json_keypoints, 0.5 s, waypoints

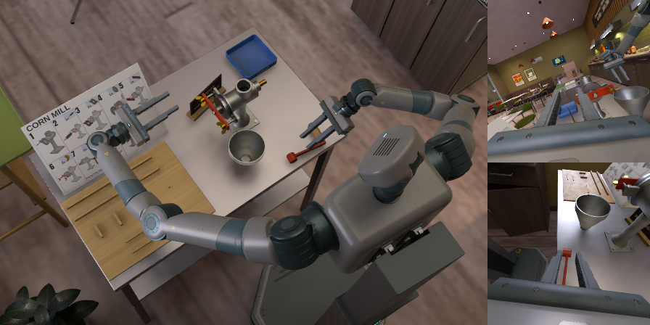R 433 -90 103, 4 68 -73, 100 -6 0, 34. L 711 277 249, 9 -99 7, -96 -11 -24, 42. Camera -206 607 1920, 34 -23 -91, -50 -86 4
{"right": {"points": [428.5, -171.8, 190.3, 406.3, -88.2, 102.9, 460.2, -91.6, 102.6]}, "left": {"points": [700.0, 396.0, 241.0, 681.5, 273.4, 241.9, 741.3, 280.2, 256.8]}}

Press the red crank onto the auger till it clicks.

{"right": {"points": [425.2, -164.3, 149.3, 402.9, -81.8, 60.8, 456.8, -85.0, 60.7]}, "left": {"points": [699.5, 396.8, 239.9, 680.8, 274.3, 241.0, 740.6, 281.0, 255.8]}}
